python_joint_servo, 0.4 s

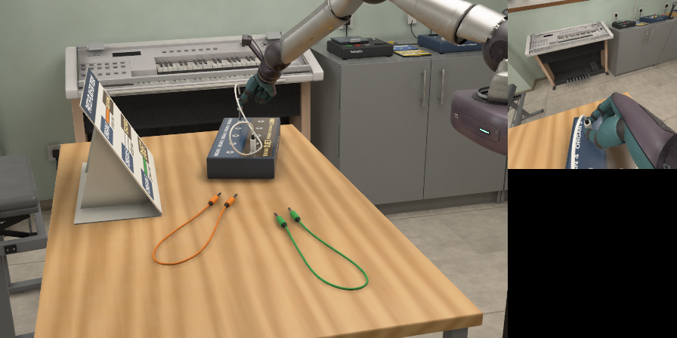R joints 53 70 -1 55 122 -20 -45, 505 -652 117, 60 -27 -76, -53 -84 -12, 1, tips 15 36 125, 17 59 126, 7 45 63, -10 43 56, -22 42 51. Torso joints 761. Base. Camera 872 1288 615, -19 -92 -34, -98 21 -3
arm.servo_j([0.919, 1.217, -0.015, 0.955, 2.126, -0.355, -0.779])
arm.gripper.move(0.001)
arm.move_thumb(0.015, 0.036, 0.125)
arm.move_index(0.017, 0.059, 0.126)
arm.move_middle(0.007, 0.045, 0.063)
arm.move_ring(-0.010, 0.043, 0.056)
arm.move_little(-0.022, 0.042, 0.051)
torso.move(0.761)
base.move(0.000, 0.000, 0.000)

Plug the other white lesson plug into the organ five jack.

arm.servo_j([0.939, 1.229, 0.009, 0.950, 2.136, -0.338, -0.790])
arm.gripper.move(0.000)
arm.move_thumb(0.020, 0.054, 0.118)
arm.move_index(0.019, 0.042, 0.119)
